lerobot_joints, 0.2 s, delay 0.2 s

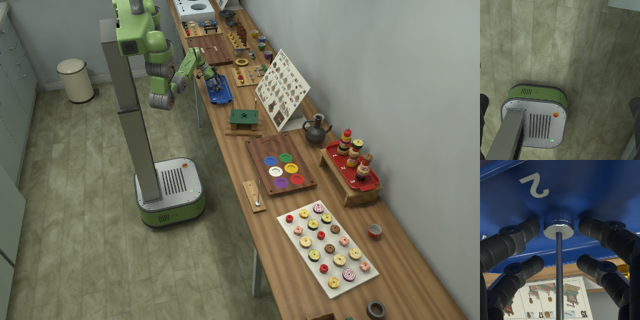R joints -59 -16 87 28 4 -116 30, 431 111 884, 51 -25 -82, 45 89 0, 31, tips 18 -24 146, 18 23 147, -18 23 146, -18 -23 146. L joints 89 27 57 22 130 135 -133, 95 751 933, 0 0 -100, 100 10 0, 126, tips 18 74 147, 18 -74 147, -18 -74 147, -18 74 147. Torso joints 681. Base. Camera 4 -1731 2141, 20 67 -71, 96 -29 0
{"right_j1.pos": -59.0, "right_j2.pos": -16.2, "right_j3.pos": 86.7, "right_j4.pos": 27.9, "right_j5.pos": 3.8, "right_j6.pos": -115.6, "right_j7.pos": 30.1, "right_grip.pos": 25, "right_thumb_x.pos": 18.5, "right_thumb_y.pos": -23.6, "right_thumb_z.pos": 146.5, "right_index_x.pos": 18.4, "right_index_y.pos": 23.4, "right_index_z.pos": 146.9, "right_middle_x.pos": -18.4, "right_middle_y.pos": 22.8, "right_middle_z.pos": 146.4, "right_ring_x.pos": -18.4, "right_ring_y.pos": -22.9, "right_ring_z.pos": 146.4, "left_j1.pos": 88.5, "left_j2.pos": 26.9, "left_j3.pos": 57.2, "left_j4.pos": 22.2, "left_j5.pos": 129.8, "left_j6.pos": 134.9, "left_j7.pos": -133.3, "left_grip.pos": 100, "left_thumb_x.pos": 18.4, "left_thumb_y.pos": 74.0, "left_thumb_z.pos": 146.6, "left_index_x.pos": 18.4, "left_index_y.pos": -74.0, "left_index_z.pos": 146.6, "left_middle_x.pos": -18.4, "left_middle_y.pos": -74.0, "left_middle_z.pos": 146.6, "left_ring_x.pos": -18.4, "left_ring_y.pos": 74.1, "left_ring_z.pos": 146.5, "t1.pos": 680.6, "forward.pos": 0.0, "left.pos": 0.0, "turn_left.pos": 0.0}

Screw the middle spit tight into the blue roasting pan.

{"right_j1.pos": -51.1, "right_j2.pos": -42.5, "right_j3.pos": 92.3, "right_j4.pos": 52.6, "right_j5.pos": 7.3, "right_j6.pos": -86.8, "right_j7.pos": -32.2, "right_grip.pos": 25, "right_thumb_x.pos": 18.5, "right_thumb_y.pos": -23.9, "right_thumb_z.pos": 146.4, "right_index_x.pos": 18.4, "right_index_y.pos": 24.1, "right_index_z.pos": 146.9, "right_middle_x.pos": -18.4, "right_middle_y.pos": 22.8, "right_middle_z.pos": 146.0, "right_ring_x.pos": -18.4, "right_ring_y.pos": -22.9, "right_ring_z.pos": 145.9, "left_j1.pos": 88.5, "left_j2.pos": 27.1, "left_j3.pos": 56.9, "left_j4.pos": 22.2, "left_j5.pos": 129.9, "left_j6.pos": 134.7, "left_j7.pos": -133.1, "left_grip.pos": 100, "left_thumb_x.pos": 18.4, "left_thumb_y.pos": 74.0, "left_thumb_z.pos": 146.6, "left_index_x.pos": 18.4, "left_index_y.pos": -74.1, "left_index_z.pos": 146.5, "left_middle_x.pos": -18.4, "left_middle_y.pos": -74.1, "left_middle_z.pos": 146.5, "left_ring_x.pos": -18.4, "left_ring_y.pos": 74.1, "left_ring_z.pos": 146.5, "t1.pos": 680.6, "forward.pos": 0.0, "left.pos": 0.0, "turn_left.pos": 0.0}
